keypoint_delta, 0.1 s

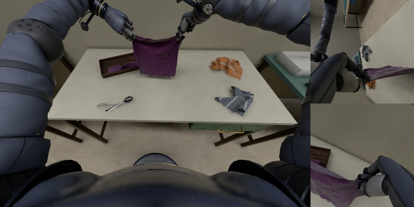R 119 260 563, -26 96 14, 4 -14 99, 0, tips 16 41 125, 23 49 125, 6 47 125, -10 43 56, -22 42 51. L -116 260 564, 58 71 40, -57 0 82, 0, tips 13 -45 124, 25 -47 125, 7 -54 128, -10 -43 56, -22 -42 51. Base. Head 0 57. Camera 1403, 0 84 54, 100 0 0

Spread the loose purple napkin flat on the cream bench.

R500500500t502530485i495485493m498487491r500500500l500500500 L500500500t506473487i494513493m497519489r500500500l500500500
